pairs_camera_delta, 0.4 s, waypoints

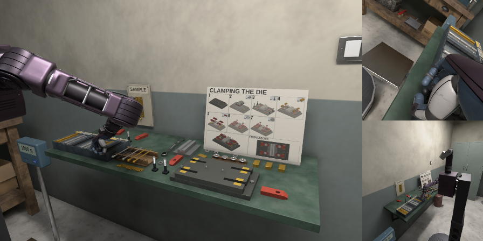R -371 156 1031, -5 99 13, -87 -10 48, 7, tips 15 25 90, 15 54 91, 5 36 62, -8 34 55, -18 33 50. Base. Camera 469, -5 -95 -29

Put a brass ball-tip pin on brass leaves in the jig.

position x=-3 y=-1 z=-7 grip=+1 thumb thumb_x=+0 thumb_y=+0 thumb_z=+0 index index_x=+0 index_y=+1 index_z=+0 middle middle_x=+0 middle_y=+0 middle_z=+0 ring ring_x=+0 ring_y=+0 ring_z=+0 little little_x=+0 little_y=+0 little_z=-1 | base forward=+0 left=+0 turn_left=+0.0
